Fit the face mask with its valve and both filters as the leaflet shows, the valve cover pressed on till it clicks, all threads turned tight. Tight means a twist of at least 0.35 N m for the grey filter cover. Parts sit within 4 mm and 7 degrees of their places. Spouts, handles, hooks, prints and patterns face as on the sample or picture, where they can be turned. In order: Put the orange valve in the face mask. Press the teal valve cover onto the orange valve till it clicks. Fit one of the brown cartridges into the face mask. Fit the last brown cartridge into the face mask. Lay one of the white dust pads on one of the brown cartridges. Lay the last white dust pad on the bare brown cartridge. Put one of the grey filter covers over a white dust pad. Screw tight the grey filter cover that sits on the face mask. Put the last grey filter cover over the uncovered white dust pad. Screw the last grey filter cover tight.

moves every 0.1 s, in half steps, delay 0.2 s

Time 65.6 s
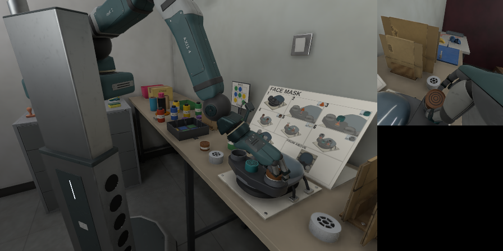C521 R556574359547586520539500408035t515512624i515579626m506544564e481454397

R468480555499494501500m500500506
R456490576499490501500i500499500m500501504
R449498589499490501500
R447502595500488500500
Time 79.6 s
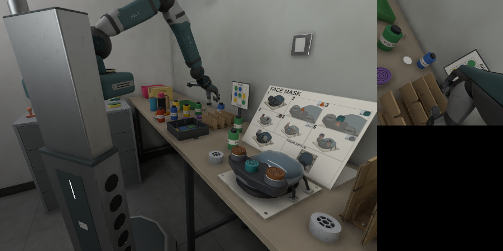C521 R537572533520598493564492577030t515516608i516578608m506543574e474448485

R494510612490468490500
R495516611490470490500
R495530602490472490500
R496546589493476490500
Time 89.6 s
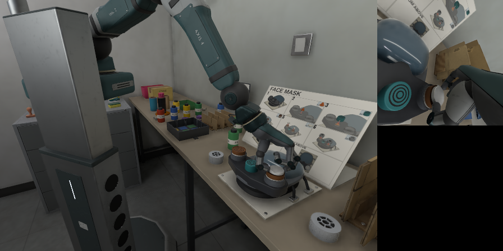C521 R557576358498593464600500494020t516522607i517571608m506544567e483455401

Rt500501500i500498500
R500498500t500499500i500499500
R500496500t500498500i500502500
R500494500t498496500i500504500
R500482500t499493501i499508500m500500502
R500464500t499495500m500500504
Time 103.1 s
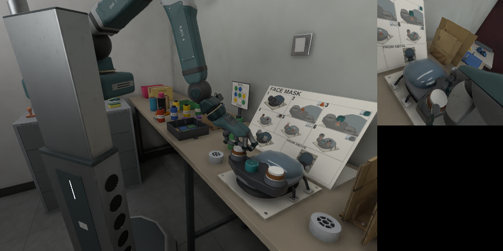C521 R541574393520596521572500431029t515517607i516577608m506544569e480441411

R494450495m500500503
R496464496
R499482499
hold
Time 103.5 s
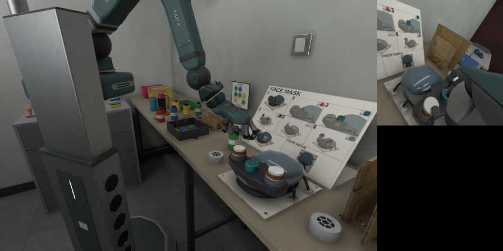C521 R540563392520596520572500430031t516516607i516579608m506544574e474433413

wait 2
Rt501498504i500503505m500500504
Rt503491512i501511514m499501521
Rt500482516i502521516m498522542
Rt497477511i504522509m498555544
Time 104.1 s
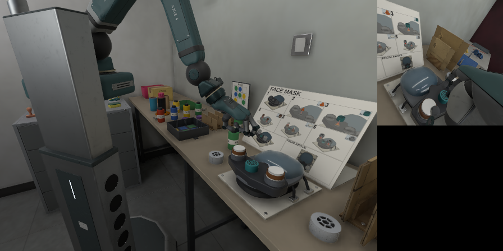C521 R540562392520596520572500430033t516514609i515581612m506543577e473432413

Rt499483504i505513502m499553527
Rt500490500m500538508
Rt500496499i502501500m500518500
hold
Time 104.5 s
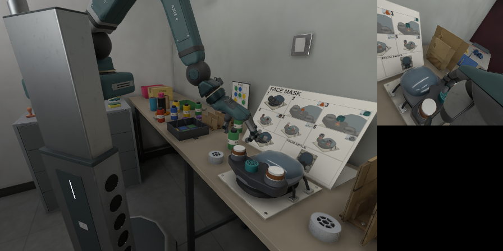C521 R540562392520596520572500430094t516491623i520606624m504594626e473432413

Rt499499500
R500500497t499508501i500496501m500496499
R507502484501506499500t500511502i500488501m500488500
R516504466504512498500t500509501i500487501m500488500
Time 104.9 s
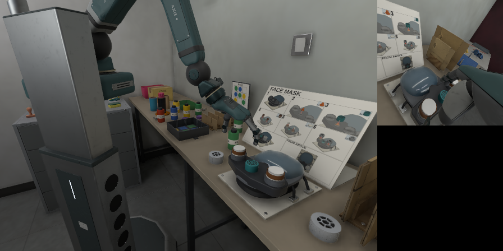C521 R540562392520596520572500430096t515488623i521606624m504606625e473432413

R526506443507518496500t500506500i500496500m500494500
R533506424508522494500t500504500i500497500m500496500
R537508411510526493500t500502500m500499500
R539508402508526491500t500506501i500494500m500497500
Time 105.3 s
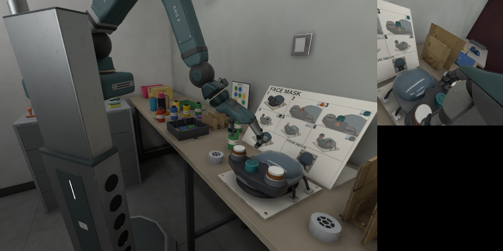C521 R545563383524595522564501423079t515500624i521594626m504594625e475436408

R541510401508526491500t500502500i500501500m500499500
R541510401508526491500t500506500i500499500m500498500
R541510401508526491500t500498500i500501500
R539512400510526490500
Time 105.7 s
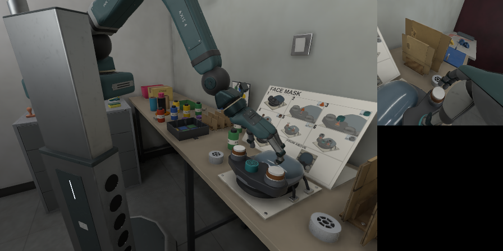C521 R554565363534591523548504412073t515504625i521591626m504592625e477446400

R539516402510524490500t500497500
R538524404508522491500
R534542420505518491500
R530560435504514493500
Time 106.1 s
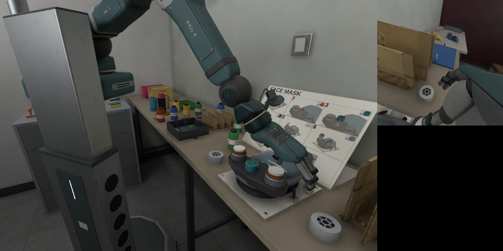C521 R564568342543587523532509406074t515502625i521591626m504591625e479460391

R530570465503508494500
R529570489
R524556503500498497500
R516538507m500501500
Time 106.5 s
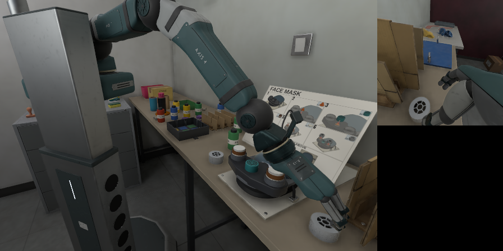C521 R571581331549585522524511404074t515502625i521591626m504591625e482480388

R509518505
hold
R500500500
hold
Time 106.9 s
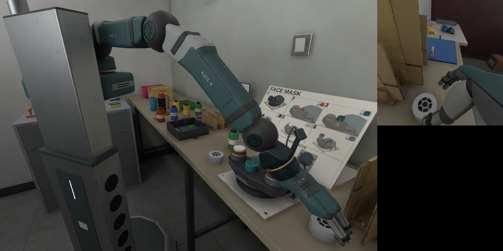C521 R574587332549584522525511404074t515502625i521591626m504592625e483486388

R500500500
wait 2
R504510504499498501500
R510522510499496501500
R515528511
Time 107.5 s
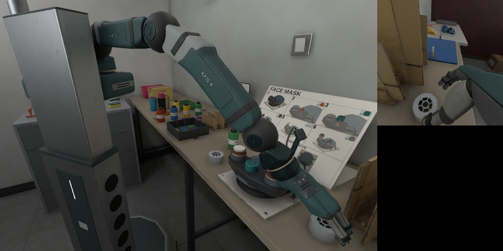C521 R575588333549584522526511404074t515502625i521591626m504592625e483487388

R516528509500498500500
R514526508500498500500
R513524507499498499500
R511520505499498499500
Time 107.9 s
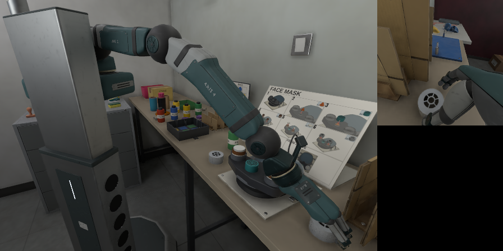C521 R578594335548585523528511405074t515502625i521591626m504592625e484495390

R509516505
R507510504
hold
R500500500
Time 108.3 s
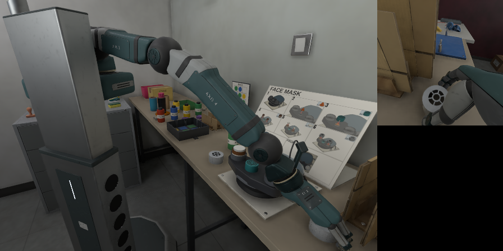C521 R580598336548584524529510405074t515502625i521591626m504592625e484501391

R500498500500500500500
Rt500503500i500496500m500495500
R500500500
Rt500503500i500496500m500495500
Rt500503500i500496500m500495500
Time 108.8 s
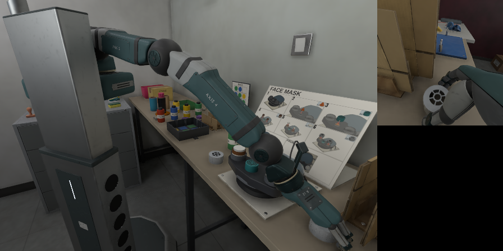C521 R580598336548584524529510405071t515504625i521589626m504589625e484502391

Rt500503500i500496500m500495500
Rt500503500i500496500m500495500
Rt500503500i500496500m500495500
Rt500503500i500495500m500495500
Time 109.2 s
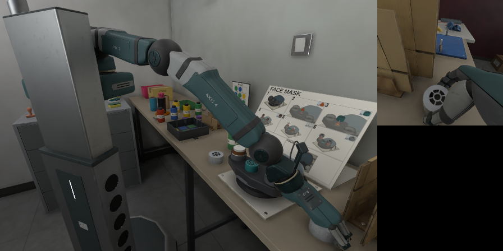C521 R580598336548584524529510405062t515507625i521584626m504583625e484502391

Rt500499500i500495500m500499500
Ri500495500m500501500
Ri500495500
Rt500505500i500498500m500498500
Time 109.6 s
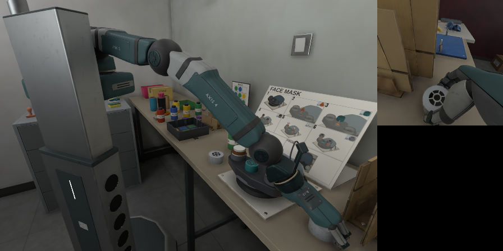C521 R580598336548584524529510405057t515507625i521579626m504580625e484502391

Rt501513499i500495499m500495499
Rt501519499i500492499m500494499
Rt501516499i500491498
Rt501517499i500488498m500492499
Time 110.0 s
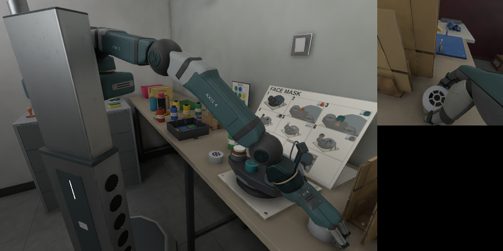C521 R580598336548584524529510405054t515509624i521578626m504579625e484502391

hold
Rt500517498
hold
R499498501
R500482500
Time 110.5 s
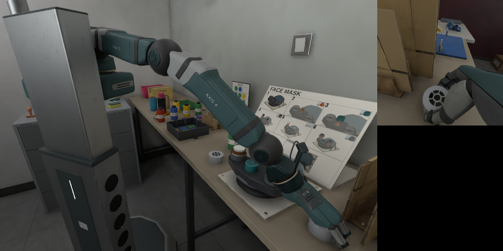C521 R580598336548584524529510405053t516509625i522577625m504578626e484502391

R500460500
R500434500
R499414501
R495402506
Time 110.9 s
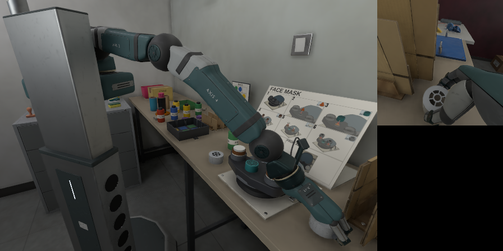C521 R580592336548584524529510405053t515509624i522577625m504579626e485492390

R485402513
R466418531
R449440548501498501500
R438464557
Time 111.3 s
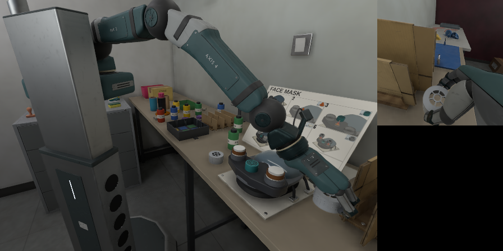C521 R577572338549584523529510405053t515509624i522577625m504578626e483469392

R437482559
R438490557501498501500
R441494554
R453496544500498500500
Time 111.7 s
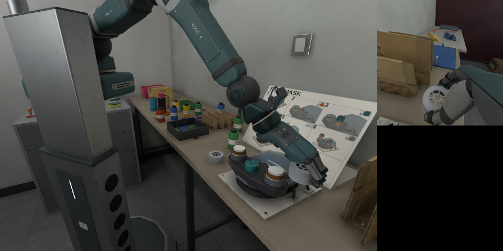C521 R564565349548584524530510405053t515509624i522577625m504578626e479452396

R470498529
R486500515t502517498i499489498
hold
hold
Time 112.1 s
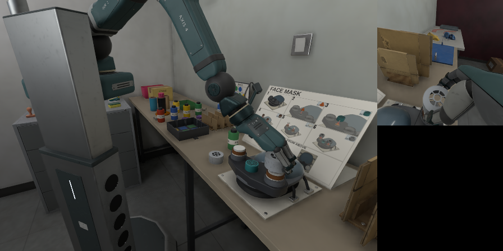C521 R555564357548584524531510405053t515509624i522577625m504578626e476446398

hold
hold
R506508505497494503500
R512516508495490506500
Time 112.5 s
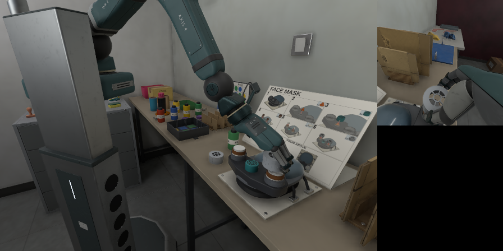C521 R555564357548584525531510405053t516509624i521577625m504578626e476446398

R513520507496490504500
R509522505497494503500
R503522503499496501500t500517498
R501520501
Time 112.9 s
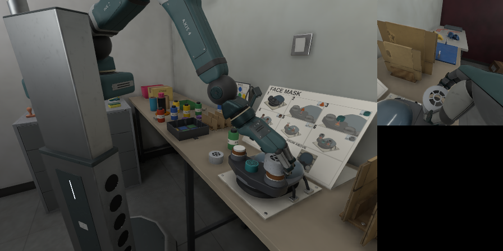C521 R557568359544586525536509407053t516509624i521577625m504578626e479449398

R500520500
R500518500
R499518499
R499516499
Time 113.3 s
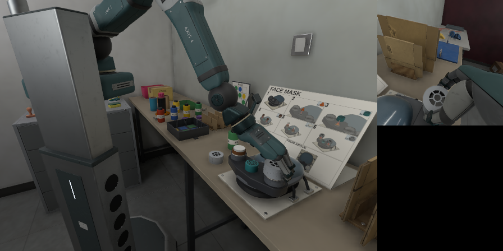C521 R557572359543587525537508407053t516509624i521577625m504578626e480453397

hold
hold
R499502501t499514499i499493499m500496499
R499498501t500505500i500498500m500499500
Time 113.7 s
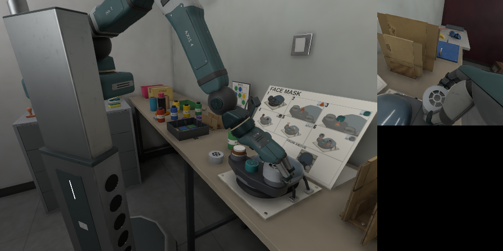C521 R557574359544587524537508407053t516508624i521576625m504577625e480454397

R499498501t500499500i500501500m500501500
R500494500t500497500i500503500m500503500
R501480501t500495500i500505500m500505500
R503468506500498500500t500490500i500515500m500513500
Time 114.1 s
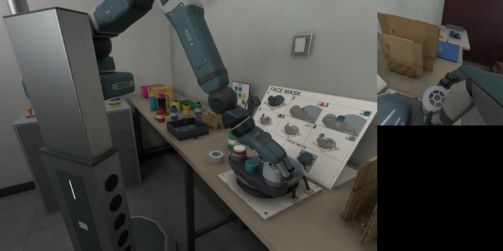C521 R557573359543587525537508407057t516506624i521578625m504579625e480453397

R502470521493490502500t500495500i500512500m500511500
R507476537489482503500t499500500
R508488541489480503500m500502500
R505498535489482503500
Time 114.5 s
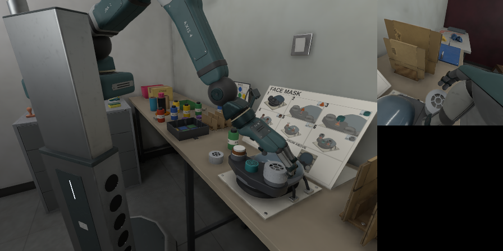C521 R558567363541588524543505410076t516500624i521591625m504591625e479448400

R490508510493492502500
R478512488497500500500
R467510486500504500500
R459510494501506501500
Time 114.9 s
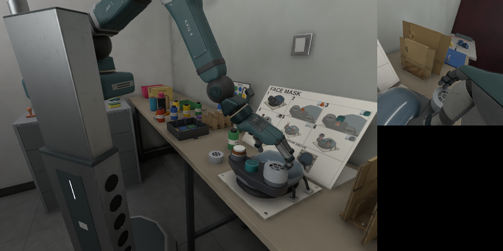C521 R556568365538590521549500413074t515502624i521591625m505591625e479447401

R459508511m498500500
R464508524501500501500
R474508533501498501500m497498500
R486508542503496503500
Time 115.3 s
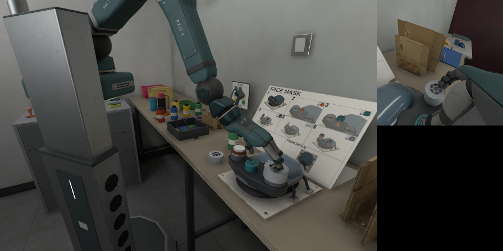C521 R549568367539590520548499412076t515502624i521591625m506594625e477444401

R501506545503494503500m497496501
R516508542503492503500m498495501
R531508532503494503500m498495501
R540510521503494503500m499495501
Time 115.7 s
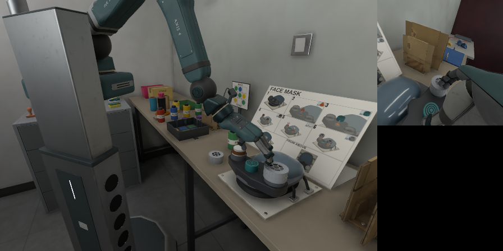C521 R548568374538590521552498415075t515502624i521591625m503593625e478443404

R546510507
R542510493
R535510480504502501500m500502501
R525510471504506501500m500505502
